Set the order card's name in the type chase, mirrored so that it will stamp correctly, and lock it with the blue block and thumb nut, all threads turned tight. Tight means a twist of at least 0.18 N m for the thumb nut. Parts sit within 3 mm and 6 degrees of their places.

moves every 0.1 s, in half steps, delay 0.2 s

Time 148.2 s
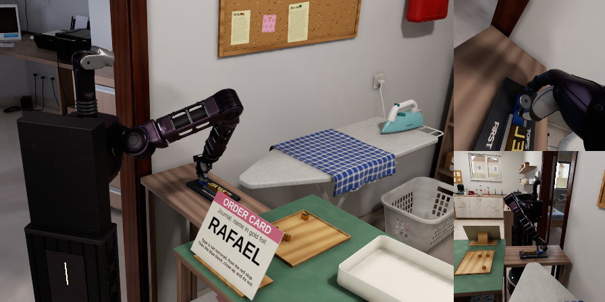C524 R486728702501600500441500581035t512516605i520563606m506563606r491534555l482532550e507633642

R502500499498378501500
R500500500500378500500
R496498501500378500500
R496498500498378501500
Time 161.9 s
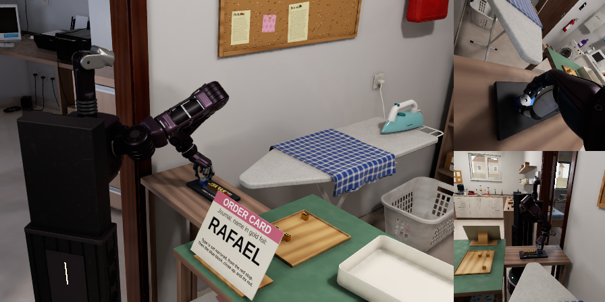C524 R486728701500600500600500490024t512520604i520557605m505556605r492536547l482535543e494635672

Rr500499505l500498504
R498498501500496500500i500501500r500499504l500499502
R498498501500484500500l500500502
R497500499500464500500r500500502
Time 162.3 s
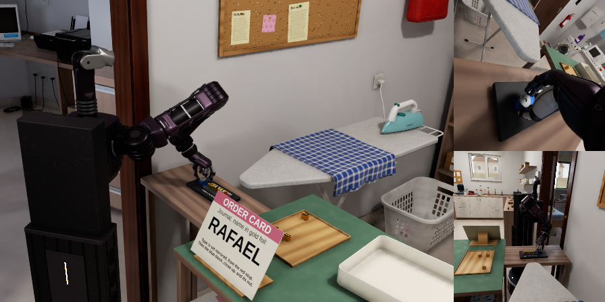C524 R486728701499600500599501489033t513516604i520562605m505562605r492534551l482533546e494635672

R497500499500430500500m501500500r500500502l500500501
R499500498500400500500l500500501
R497498499502382499500r500500502l500500501e538490424
R497498497502378499500l501500503
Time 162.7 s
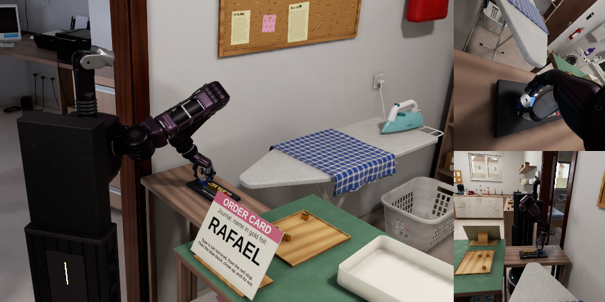C524 R486728702499600499597501522034t513516604i520563605m505563605r492534554l482533547e498633666

R496498500500376500500e537490403
R497500499500376500500e528490409
R498500501500376500500
R497500499500378500500
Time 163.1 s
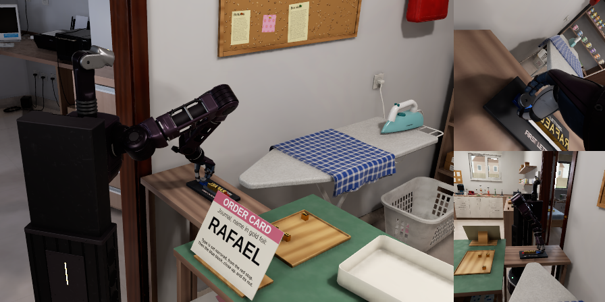C524 R486728701500600499550501587034t513516604i520563605m506563605r492534556l482533550e504631649

R500500500500378500500
R500500500500378500500
R502500499500378500500
R500498500498378501500e513542517
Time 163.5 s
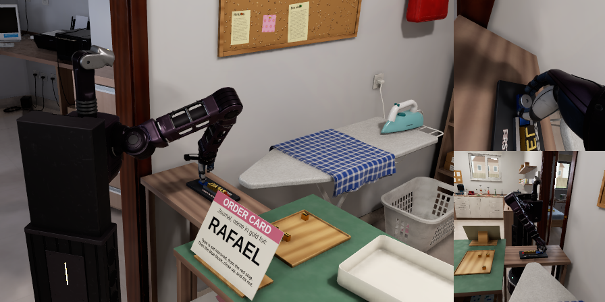C524 R486728701501600500470500595034t513516604i520563605m506563605r492534556l483533550e507632641

R500498500498380501500
R502500499497380499500
R500500500500378500500
R496498501498378501500
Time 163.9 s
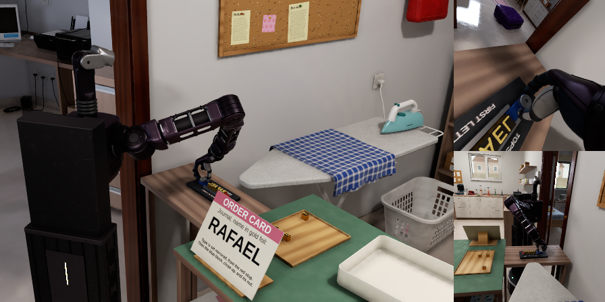C524 R486728701501600500409501541034t513516604i520563605m506563605r492534556l483533550e508639648

R496498500498378501500
R496498500498384501500t500505500i500496500m500495500
R496500500500408500500
R497500499500440500500t500505500i500496500m500495500
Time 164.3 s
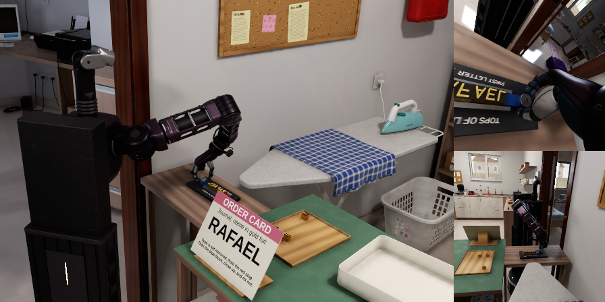C524 R486728701500600500408501461034t513516604i520563605m506563605r492534556l483533550e502642664

R497498499500486500500t500504500i500496500m500496500
R499498498499526498500t499500500i500501500m499500500
R499498498499570498500t500505499i500499500m499499499r500500499l500500499
R499498498500602500500t501510497i500497499m500496498r500500498l500500498
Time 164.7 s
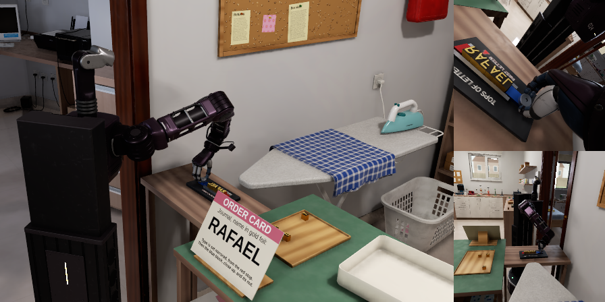C524 R486728701500600501425500434024t513521605i520557605m506557605r492534556l483533550e500642668

R497498497500620500500t502515496i499493499m500492498r500500497
R497498497502622499500l500500498
R497498497502624499500r500500498l500500498
R497498497503624501500r500500498
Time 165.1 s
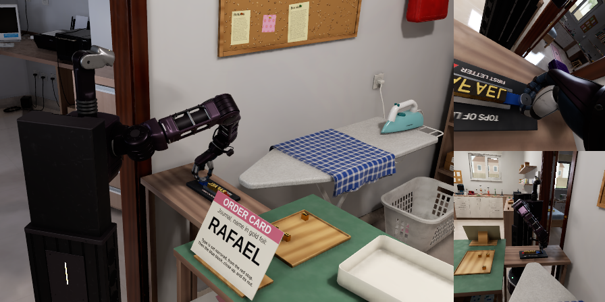C524 R486728701501600500400501495021t512523604i520557605m505556605r492534553l482533548e506640654

R496498500501622502500i500494498r500500498l500500498
R496498500501622502500r500500498
R496498500500624500500
R496498500500624500500t503514496i499495499r500500498l500501498
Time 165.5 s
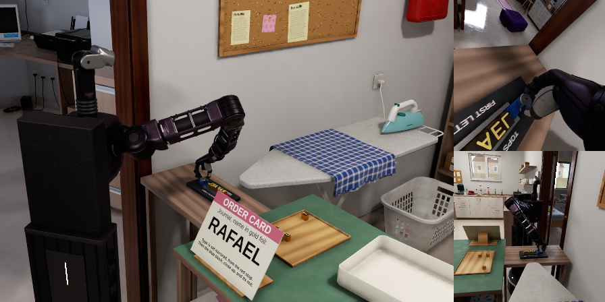C524 R486728701500600500429501570020t512523604i520556605m505555605r492533551l482533546e507635642

R496498500500624500500e485478523
R497496499502624499500
R497496499499624498500t504514496r499501499l500501499e485502557
R497498499499624498500e480508578
